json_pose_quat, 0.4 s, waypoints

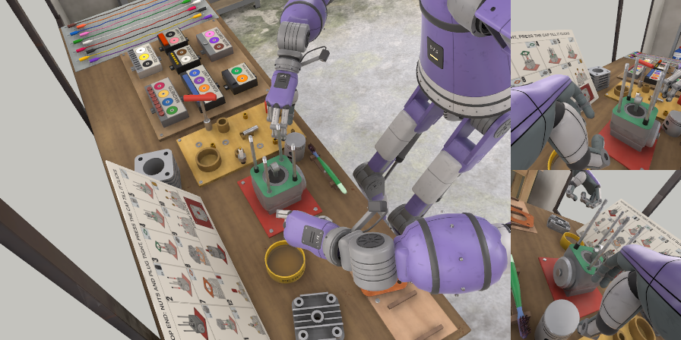R 377 -108 103, 18 21 -96, 70 66 28, 59, tips 15 11 125, 24 85 125, 6 85 125, -10 40 65. L 478 170 155, -29 -56 -78, -78 61 -15, 16, tips 17 -25 107, 17 -69 107, 6 -44 74, -10 -41 66. Base. Camera 678 537 891, -18 -57 -80, -89 43 -11
{"right": {"position": [0.377, -0.108, 0.103], "rotation": [0.044, 0.390, 0.910, 0.133], "gripper": 0.059, "thumb": [0.015, 0.011, 0.125], "index": [0.024, 0.085, 0.125], "middle": [0.006, 0.085, 0.125], "ring": [-0.010, 0.040, 0.065]}, "left": {"position": [0.478, 0.170, 0.155], "rotation": [0.262, 0.391, -0.858, 0.205], "gripper": 0.016, "thumb": [0.017, -0.025, 0.107], "index": [0.017, -0.069, 0.107], "middle": [0.006, -0.044, 0.074], "ring": [-0.010, -0.041, 0.066]}, "base": [0.000, 0.000, 0.000]}

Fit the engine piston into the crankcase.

{"right": {"position": [0.355, -0.110, 0.085], "rotation": [0.024, 0.424, 0.904, 0.054], "gripper": 0.067, "thumb": [0.015, 0.006, 0.125], "index": [0.024, 0.088, 0.125], "middle": [0.006, 0.088, 0.125], "ring": [-0.010, 0.040, 0.066]}, "left": {"position": [0.477, 0.170, 0.154], "middle": [0.006, -0.044, 0.073], "ring": [-0.011, -0.041, 0.067]}}
